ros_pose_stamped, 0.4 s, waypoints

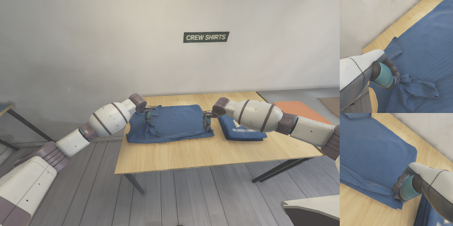R 621 -329 55, -34 1 -94, 94 0 -34, 0, tips 17 48 154, 30 61 154, 5 64 155. L 705 109 76, -24 2 -97, -97 10 24, 0, tips 21 -55 150, 29 -69 154, 6 -66 152. Base. Head -5 45. Camera 118 -7 745, 70 -6 -71, -9 -100 0
right_pose: {position: {x: 0.6210, y: -0.3292, z: 0.0549}, orientation: {x: -0.697, y: -0.696, z: 0.116, w: 0.126}}
right_gripper: {position: 0.0000}
right_thumb: {thumb_x: 0.0174, thumb_y: 0.0484, thumb_z: 0.1535}
right_index: {index_x: 0.0300, index_y: 0.0612, index_z: 0.1545}
right_middle: {middle_x: 0.0054, middle_y: 0.0640, middle_z: 0.1552}
left_pose: {position: {x: 0.7048, y: 0.1093, z: 0.0760}, orientation: {x: 0.665, y: -0.737, z: -0.089, w: 0.080}}
left_gripper: {position: 0.0000}
left_thumb: {thumb_x: 0.0213, thumb_y: -0.0548, thumb_z: 0.1502}
left_index: {index_x: 0.0291, index_y: -0.0691, index_z: 0.1539}
left_middle: {middle_x: 0.0065, middle_y: -0.0661, middle_z: 0.1523}
base: {forward: 0.0000, left: 0.0000, turn_left: 0.000}
head: {pan: -0.089, tilt: 0.786}

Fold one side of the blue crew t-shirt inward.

right_pose: {position: {x: 0.6269, y: -0.3299, z: 0.0481}, orientation: {x: -0.695, y: -0.695, z: 0.127, w: 0.134}}
right_thumb: {thumb_x: 0.0245, thumb_y: 0.0773, thumb_z: 0.1423}
right_index: {index_x: 0.0285, index_y: 0.0430, index_z: 0.1462}
right_middle: {middle_x: 0.0065, middle_y: 0.0536, middle_z: 0.1500}
left_pose: {position: {x: 0.7222, y: 0.1110, z: 0.0577}, orientation: {x: 0.665, y: -0.736, z: -0.094, w: 0.085}}
left_thumb: {thumb_x: 0.0244, thumb_y: -0.0702, thumb_z: 0.1437}
left_index: {index_x: 0.0292, index_y: -0.0552, index_z: 0.1486}
left_middle: {middle_x: 0.0060, middle_y: -0.0632, middle_z: 0.1510}
